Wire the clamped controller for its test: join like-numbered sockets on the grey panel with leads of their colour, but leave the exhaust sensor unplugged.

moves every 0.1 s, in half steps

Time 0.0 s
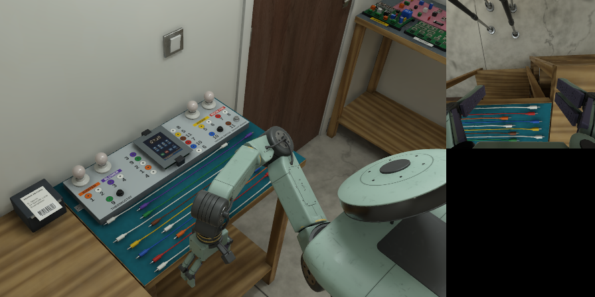C544 R503779425500600500426500432120e546741501

hold
B505501501
B517505503
B532509506
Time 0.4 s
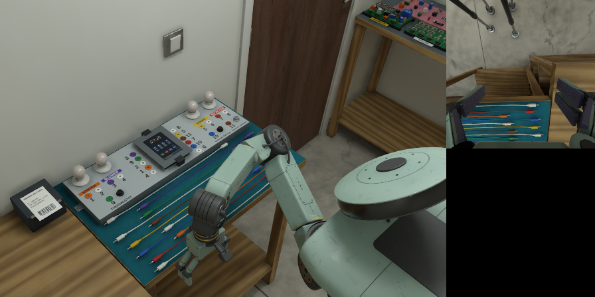C544 R499778426500600500427500432120e543740502

B545513509
B551515510
B551515510
B544513509
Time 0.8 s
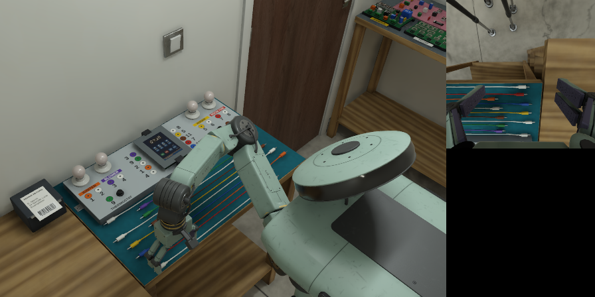C544 R478779434500600500429500430120e522741511

B532509507
B518505503
hold
hold
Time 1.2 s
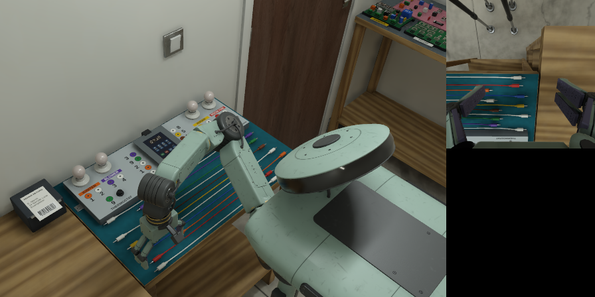C544 R472779437500600500430500429120e512741514

hold
hold
hold
hold
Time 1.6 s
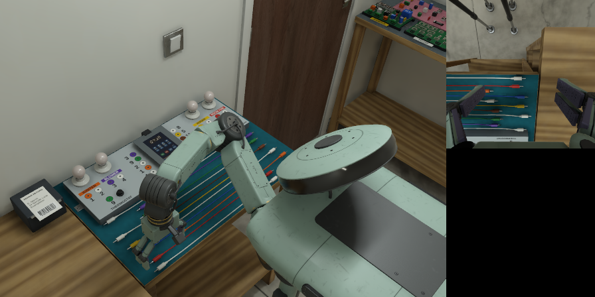C544 R472779437500600500430500429120e512741514

R500496511500510500460
R500490526500522500460
R500482548500540500460
R498476566500558500460
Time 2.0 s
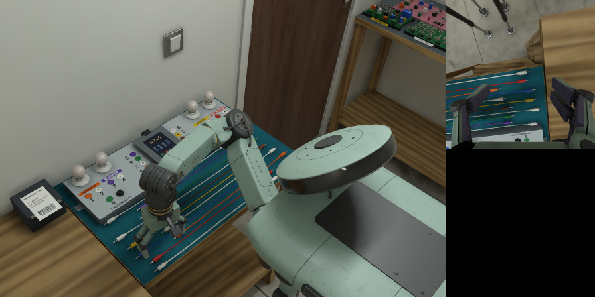C544 R472776444500600500416500446103e518739516

R497472579500568500460
R499470586500576500460
R499472586500576500460
R500476584500576500460
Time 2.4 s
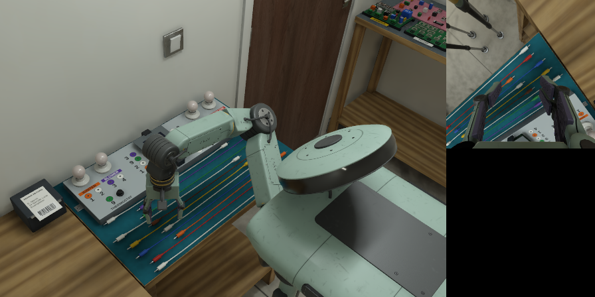C544 R472770462500600499400500499067e535735520

R498480584501574498460
R499480586503576499460
R498484584502576501464
R498486584502578501500e539498501
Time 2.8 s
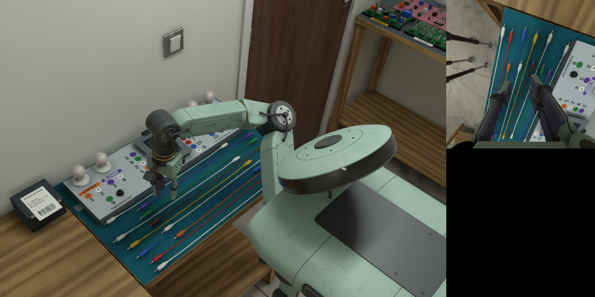C544 R471766480500600500416500554031e548730519

R498490584500576500500e530502502
R498494584500576500500e533490494
R498496584503578499500e522500500
R496498578503574499500e511508505
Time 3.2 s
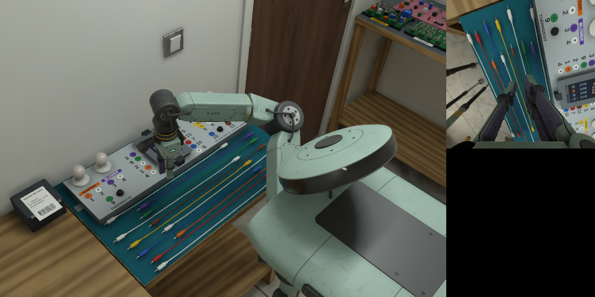C544 R471764499500600500459500591017e554731519

R495500574502570501500e512500498
R496500561502558501500e514488493
R498500542502540501500
R498500525500524500500
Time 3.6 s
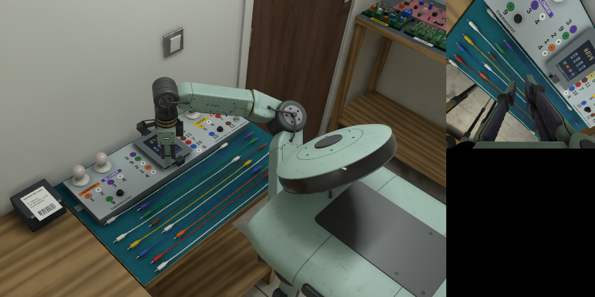C544 R470765510500600500496500600017e556730518

R499500513500512500500
hold
R499500502502502501500
hold
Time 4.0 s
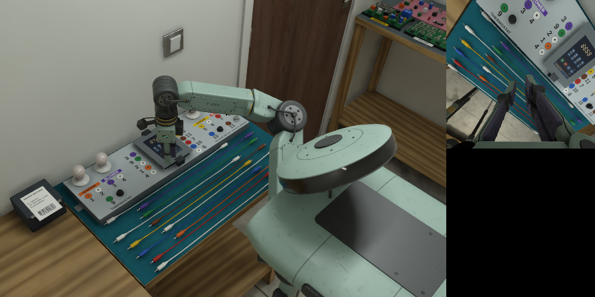C544 R470764512500600500500500600017e557729518

hold
hold
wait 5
R485506489500490500500
R468514478500480500500
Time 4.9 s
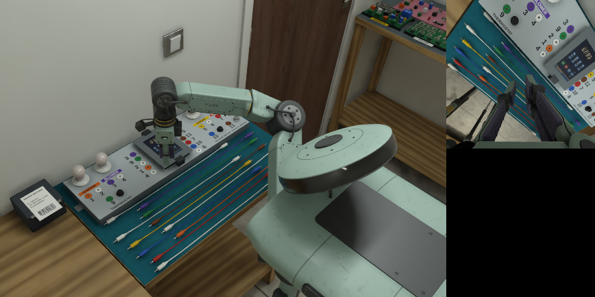C544 R468765510500600500495500600017e555729518

R445524464500470500500
R427532452500460500500
R415536443500454500500
R415536443500454500500
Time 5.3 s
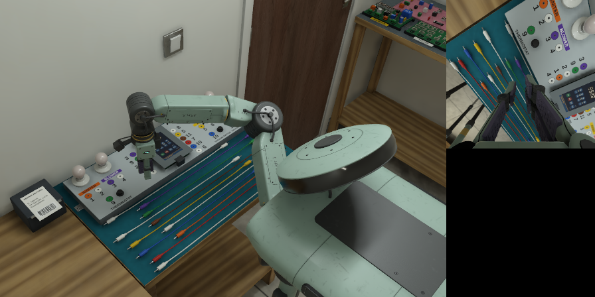C544 R452772500500600500466500594017e540733519

R416536446500452500500
R416538446499452502500
R423548451499458502500
R431558456499462502500
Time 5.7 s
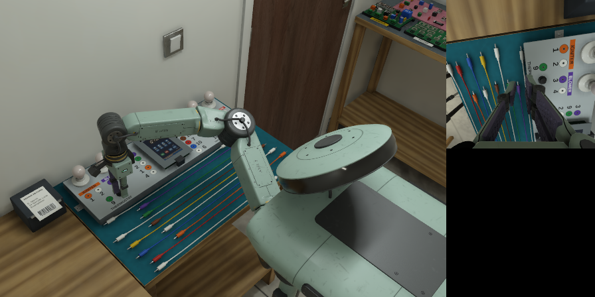C544 R437780490501600500439501580017e520738517

R450566469501474503500
R470570479501484503500
R488554493500492500500
R496534498
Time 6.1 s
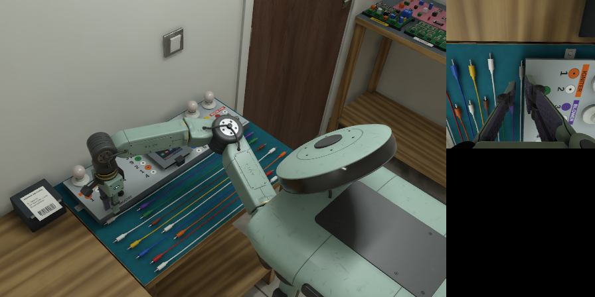C544 R429795485501600500429501570017e512745517

R500516500499500502500
R500506500
hold
hold
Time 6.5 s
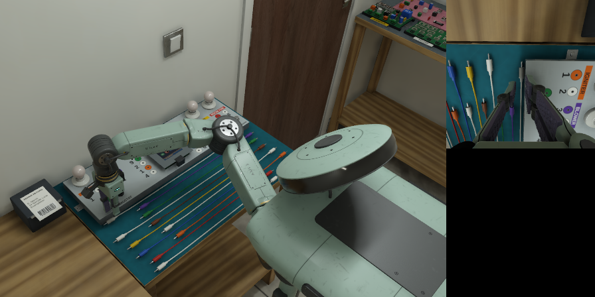C544 R429796485500600500429500570017e513746517

R505514493
R511528485
R511534485
R509530489
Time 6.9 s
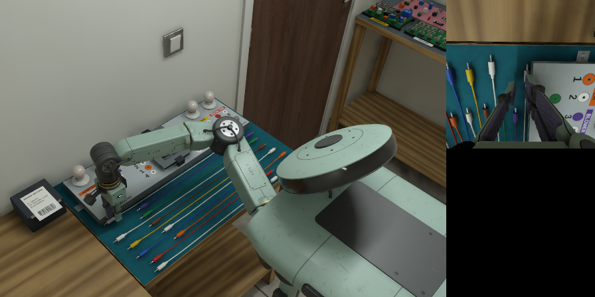C544 R431801482500600500429500570017e513748518

R504526495
R502516496
R504508495
R508506492
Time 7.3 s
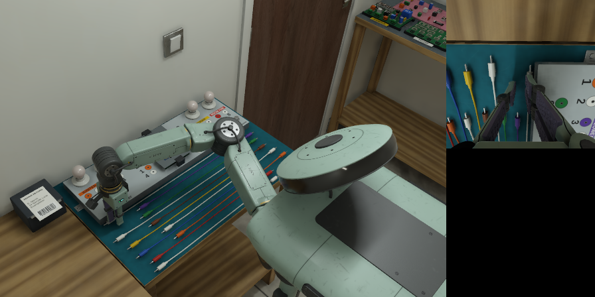C544 R432804481499600500429500570017e514749519

R508506490
R508504492
R500496500
R491484507
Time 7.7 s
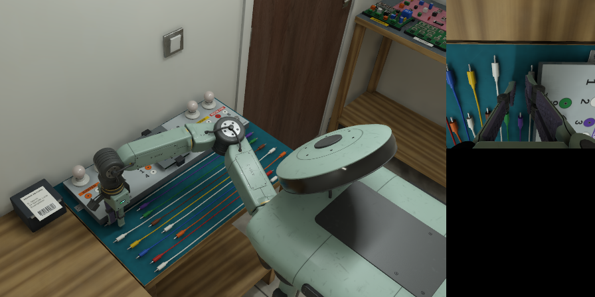C544 R433804480500600500429500570017e514749519

R483476515500502500500
R479476519
R485478515
R492480508
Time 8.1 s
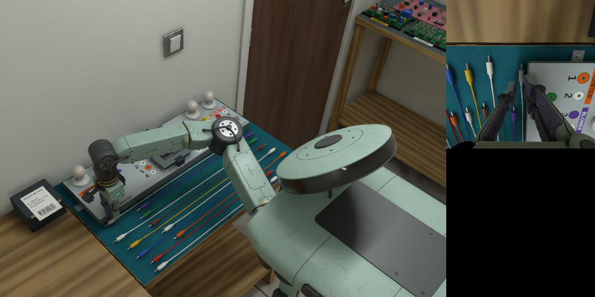C544 R429798483500600500429500571017e512748517

R497488501
R500496500
hold
hold
hold
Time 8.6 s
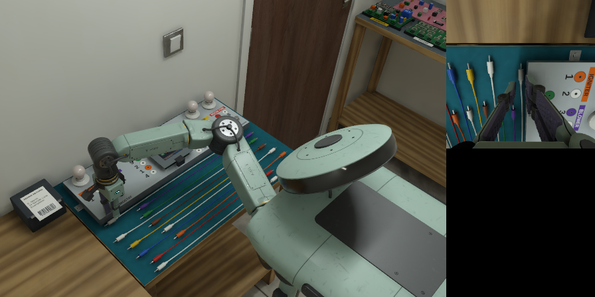C544 R429797483500600500429500571017e512747517

R506512496
R510524491
R510528491500498500500
R508528492
